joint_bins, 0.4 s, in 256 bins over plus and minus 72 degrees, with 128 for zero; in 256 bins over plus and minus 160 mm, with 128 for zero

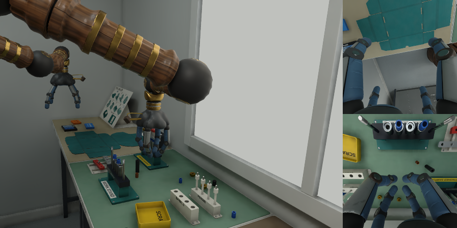R joints 54 67 -99 101 66 -87 37, 655 -266 141, -1 0 -100, 98 20 -1, 26, tips 0 -23 179, 23 0 179, 0 23 179, -23 0 179. L joints -12 65 63 64 -55 -100 47, 823 446 240, 0 0 -100, 0 -100 0, 195, tips 0 110 179, 110 0 179, 0 -110 179, -110 0 179. Torso joints 535. Camera -233 -817 520, 87 46 -20, 47 -88 4

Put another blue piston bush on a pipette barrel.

127 127 129 104 130 137 107 34 128 128 128 128 128 128 128 128 128 128 128 128 128 128 128 128 128 128 128 255 128 128 128 128 128 128 128 128 128 128 128 128 129
